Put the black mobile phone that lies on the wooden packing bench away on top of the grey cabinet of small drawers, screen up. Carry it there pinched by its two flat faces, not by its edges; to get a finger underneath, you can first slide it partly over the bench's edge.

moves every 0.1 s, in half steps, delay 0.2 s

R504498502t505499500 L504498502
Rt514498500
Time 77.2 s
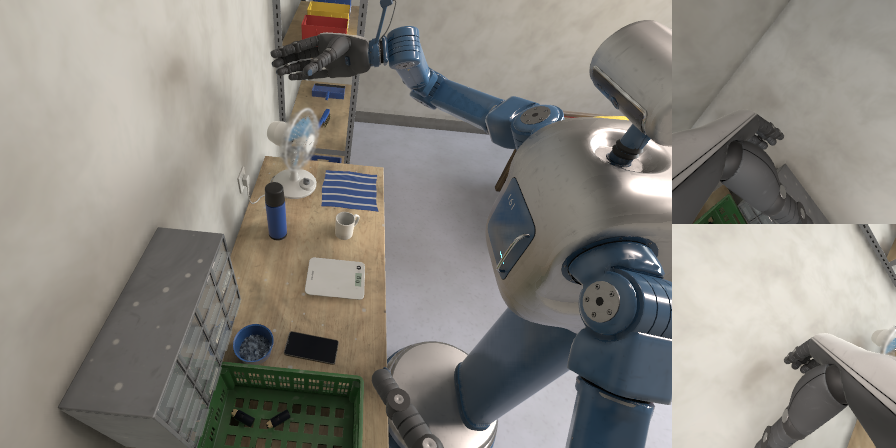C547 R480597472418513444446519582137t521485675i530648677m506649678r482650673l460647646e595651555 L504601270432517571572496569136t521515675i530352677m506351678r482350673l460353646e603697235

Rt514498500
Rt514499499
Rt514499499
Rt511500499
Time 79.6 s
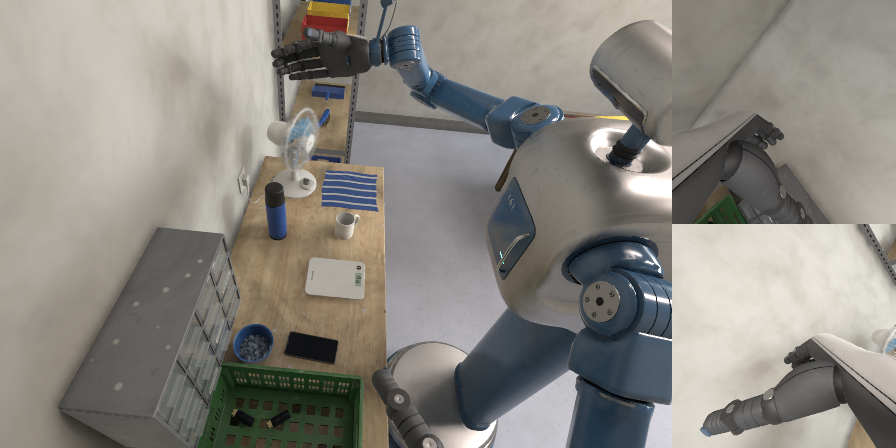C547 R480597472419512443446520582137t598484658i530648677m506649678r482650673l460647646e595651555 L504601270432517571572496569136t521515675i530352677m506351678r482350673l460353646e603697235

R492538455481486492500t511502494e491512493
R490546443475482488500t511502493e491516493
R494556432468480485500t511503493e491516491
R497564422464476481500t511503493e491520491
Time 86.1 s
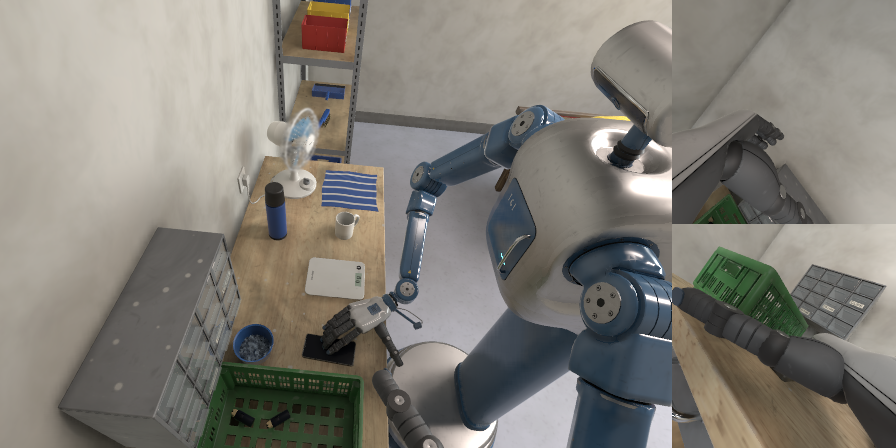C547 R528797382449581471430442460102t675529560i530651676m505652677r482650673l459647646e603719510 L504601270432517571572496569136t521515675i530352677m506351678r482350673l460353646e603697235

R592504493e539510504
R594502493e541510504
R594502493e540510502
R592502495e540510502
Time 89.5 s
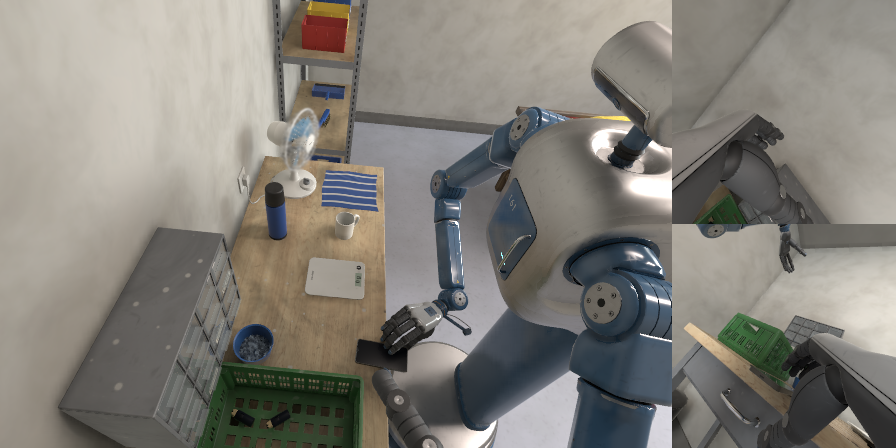C547 R569791377432556454452417470107t521498677i529626678m506625678r482626673l460634652e623724511 L504601270432517571572496569136t521515675i530352677m506351678r482350673l460353646e603697235

R502502500486496519500t500510500i500489500m500489500r500489500l500491501
R502502500484496520500t500510500i500490500m500490500r500489500l500490500
R500502498486496521500t500510500i500490500m500490500r500490500l500491500
R500504498486496521500t500510500i500489500m499490500r500490500l500491500
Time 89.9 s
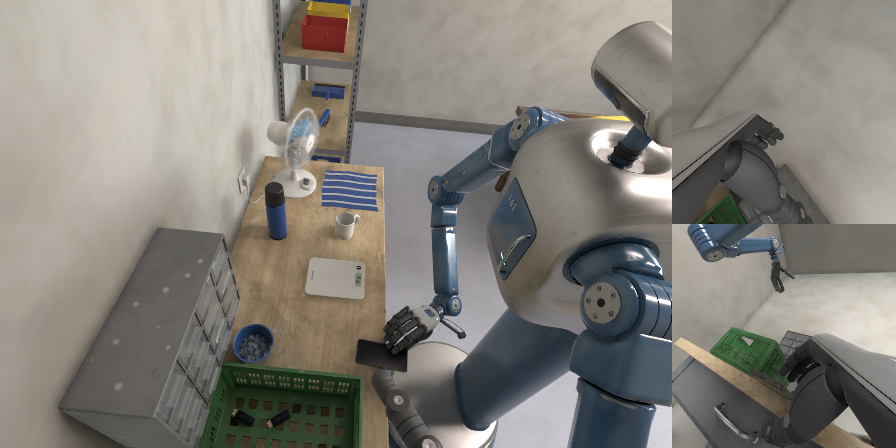C547 R568791376426540446466408478080t521510677i529612678m506611678r482611673l461622655e621727506 L504601270432517571572496569136t521515675i530352677m506351678r482350673l460353646e603697235

R498504500486496521500t500511500i500489500m499489500r500489500l500490500
R498504500484496522500t500511500i500493500m500494500r500495500l500489500
R496504498486496521500t500511500i500494500m500494500r500495500l500489500
R492502499486496519500t500511500i500495500r500497500l500490500
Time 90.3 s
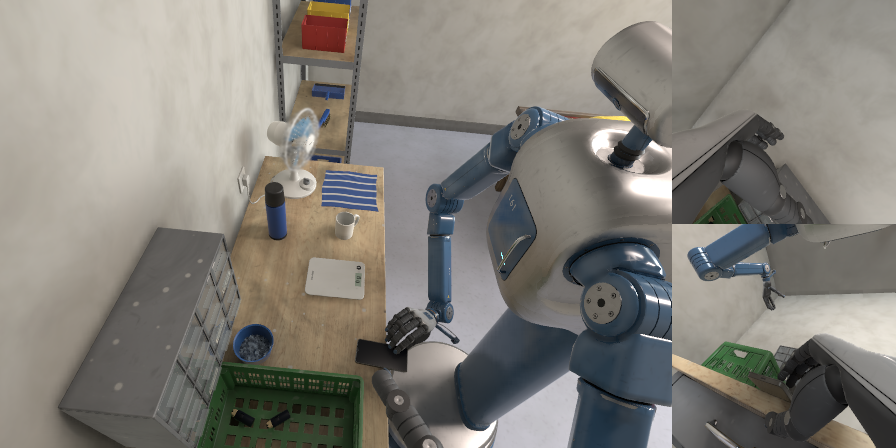C547 R568790375423522440482402488053t521523677i529598678m505597678r482598673l461609655e618730498 L504601269432517571572496569136t521515675i530352677m506351678r482350673l460353646e603697235

R486502499488498519500t500511500l500495500
R486502501489498515500t500507499i500495499m500497499l500497500
R488502501493500511500t500501500i501500500m500500499
R494500503497500506500t500502500
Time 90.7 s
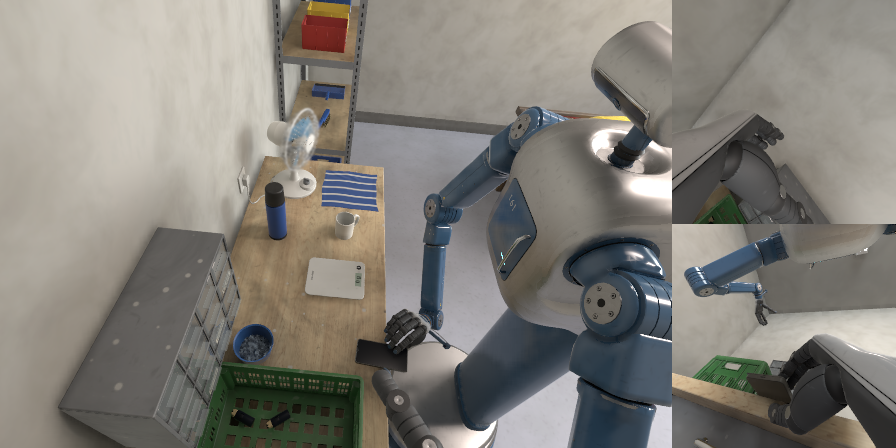C547 R566790375423505436496400497035t521537677i529593678m505593678r482594673l461598655e616734488 L504601270432517571572496569136t521515675i530352677m506351678r482350673l460353646e603697235

R498500500498500502500i500502500m500501500
hold
R502498502
Rt500502500i500499500m500499500r500498500l500498500
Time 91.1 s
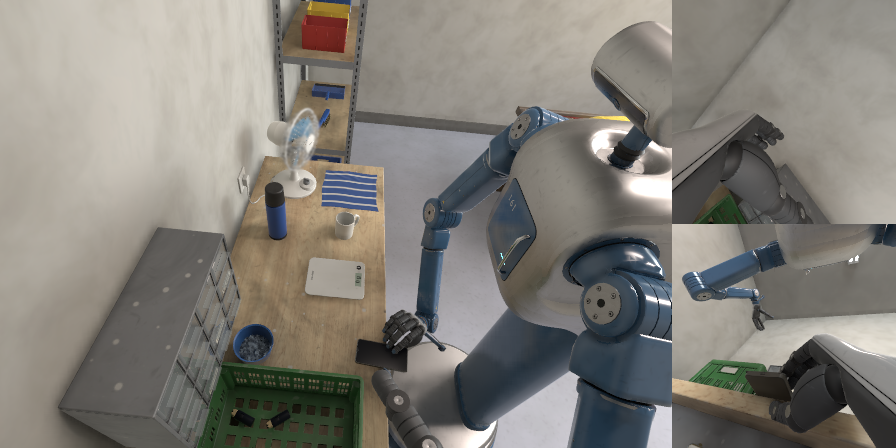C547 R565790375424500435500400500032t522540677i530593678m505593677r482594673l461597655e614735483 L504601270432517571572496569136t521515675i530352677m506351678r482350673l460353646e603697235

R502496504t500506499i500496500m500496500r500495500l500495500
R504494504t500505499r500495500l500495500
Rt499504500i500496500m500496500r500495500l500494500
R502496502t499502500i500496500m500496500r500495500l500494500
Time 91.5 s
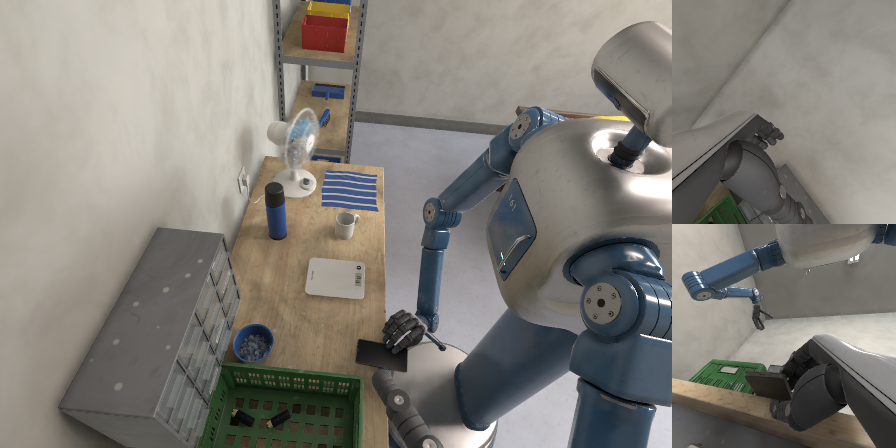C547 R565790375423500436500400500026t522543676i530590678m505591678r482591673l461594655e614735483 L504601270432517571572496569136t521515675i530352677m506351678r482350673l460353646e603697235

Rt500502500i500496500m500496500r500495500l500494500
Rt500504500i500495500m500496500r500495500l500494500
Ri500495500m500496500r500495500l500494500
Rt500503500i500495500m500496500r500495500l501494500
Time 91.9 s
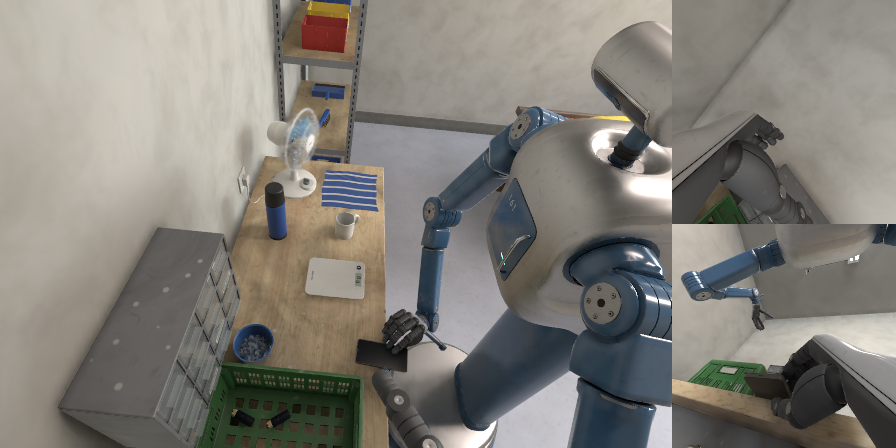C547 R565790375423500436500400500018t521546676i530586678m505586678r482585673l460586655e614735484 L504601270432517571572496569136t521515675i530352677m506351678r482350673l460353646e603697235

Rt500504500i500495500m500496500r500495500l501494500
Rt500504500i500495500m500496500r500495500
Rt500499500i500495500m500496500r500495500
Rt500501500i500499500m501500500
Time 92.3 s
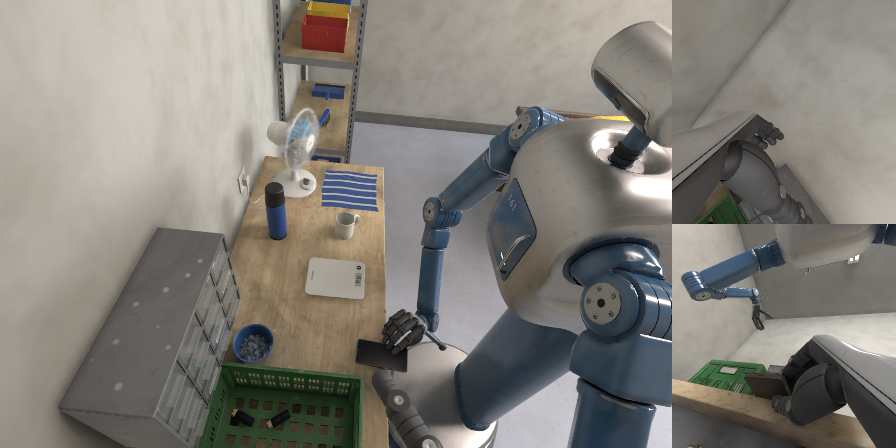C547 R565790375423500436500400500009t521550677i530580678m505581678r482578673l461578655e614735484 L504601270432517571572496569136t521515675i530352677m506351678r482350673l460353646e603697235

Rt501512497i500494498m500498499
Rt502524492i499489495m500496497r500497499
Rt503531488i499484493m500493496r500496498
hold
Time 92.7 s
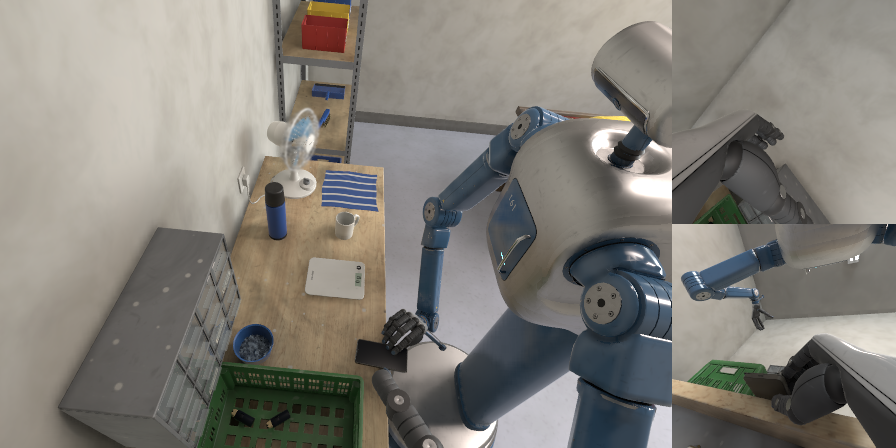C547 R565790375423500436500400500007t522551677i530579679m506580678r482575673l461577655e614735484 L504601270432517571572496569136t521515675i530352677m506351678r482350673l460353646e603697235

Ri499483494m501492497l500499500
R502496502i498483493r501497499
R502488502498500502500
R502478502496500502500
R502458500494500505500
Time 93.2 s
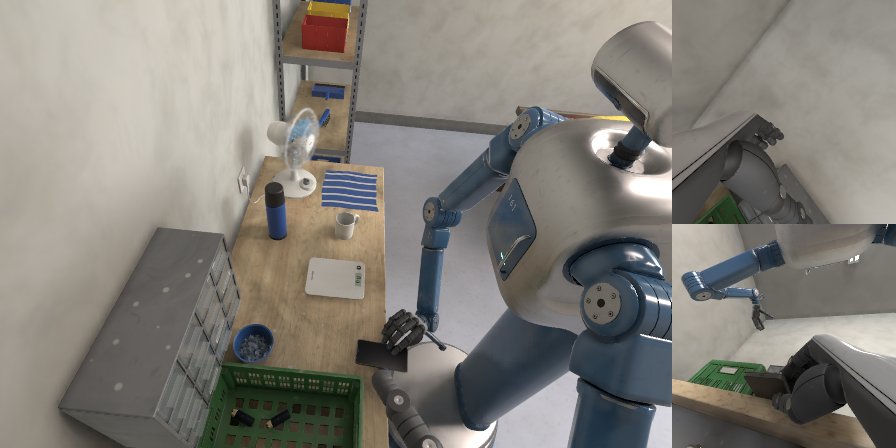C547 R565790375423500436500400500005t522553676i530578678m506579678r482574672l461577655e614735484 L504601270432517571572496569136t521515675i530352677m506351678r482350673l460353646e603697235

R502440502495500507500
R502426502495500509500
R502428504493500509500
R502452502
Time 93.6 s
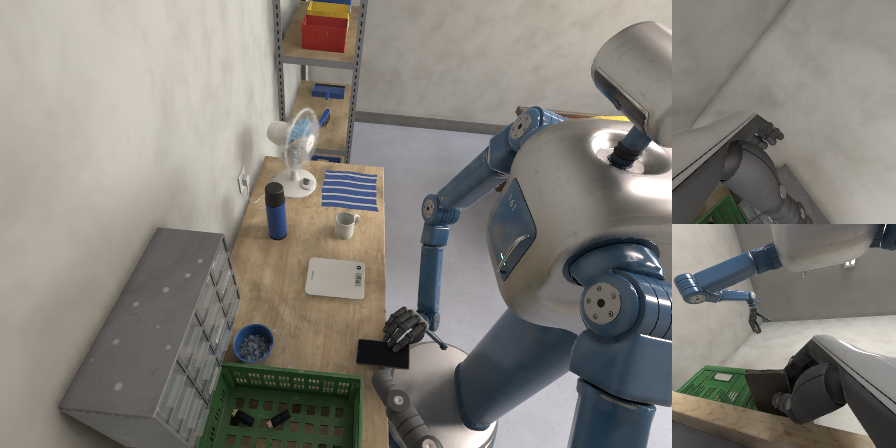C547 R565782375423497436502400502005t522554676i529580679m506579678r483572672l461576655e613733488 L504601269432517571572496569136t521515675i530352677m506351678r482350673l460353646e603697235

R502480502
hold
hold
R496466498498504502500t502527490i500480493m500491496r500499500
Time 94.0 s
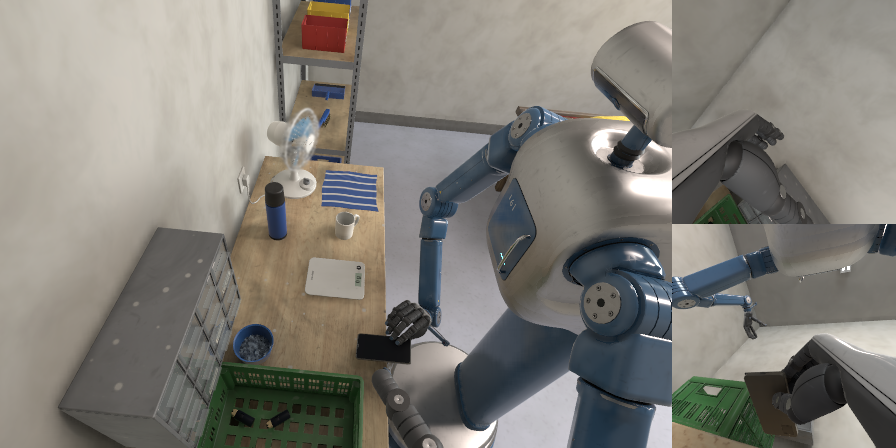C547 R565772375423493436505400505005t522554676i529580679m506580678r483571672l461576655e612731493 L504601270432517571572496569136t521515675i530352677m506351678r482350673l460353646e603697235

R490432497498508502500
R481404494498512502500
R481394494500514502500
R479384492500514502500
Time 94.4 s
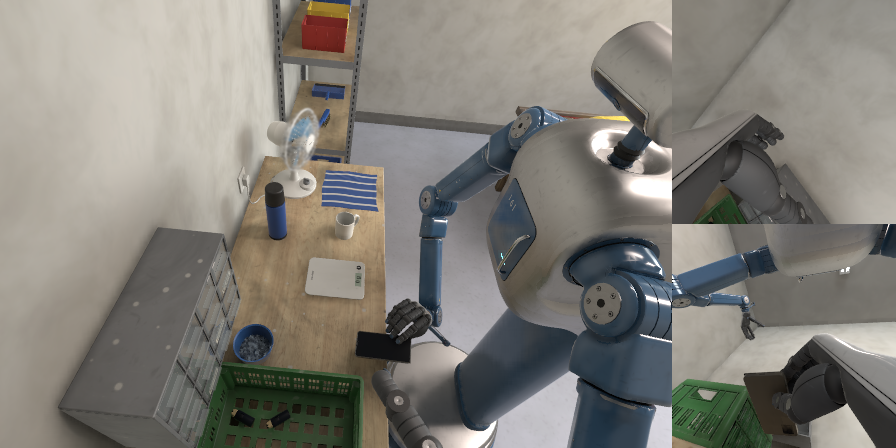C547 R564766374422492438506400505005t522554676i531579679m506580678r483570672l461576655e611730495 L504601269432517571572496569136t521515675i530352677m506351678r482350673l460353646e603697235

R479384492498514502500
R473386493496514502500
R469388491498512504500e483488510
R461390490498510504500e476488504
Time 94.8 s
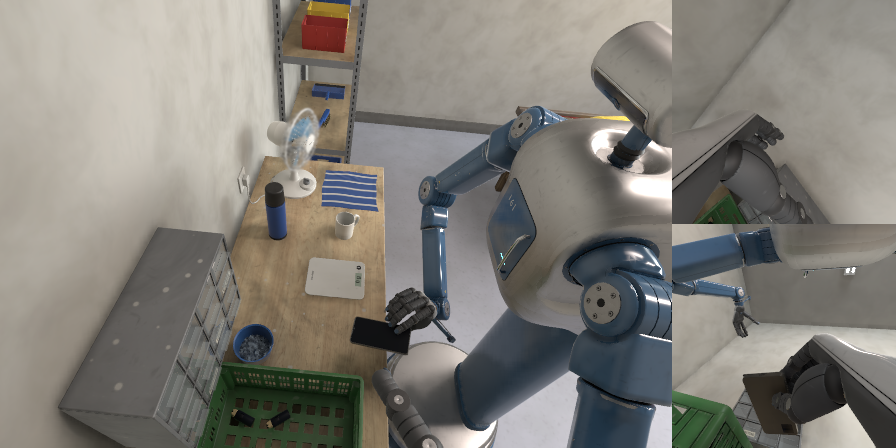C547 R559744373416493447506400504005t522553676i531579679m506580678r483570672l461576655e611726503 L504601270432517571572496569136t521515675i530352677m506351678r482350673l460353646e603697235

R454394486498512504500e475494494
R446400481498518502500e481508474
R442404477498526502500e484518455
R435408474498530502500
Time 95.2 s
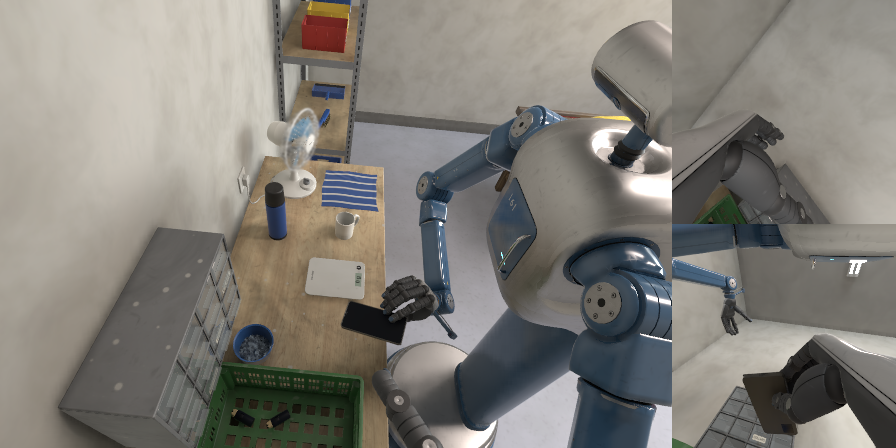C547 R550722370411493454507400503005t522553676i531579679m506580678r483570672l461576655e608724505 L504601270432517571572496569136t521515675i530352677m506351678r482350673l460353646e603697235

R429412471498530502500
R425416471498526502500
R423418473498524502500
R423418475500524502500
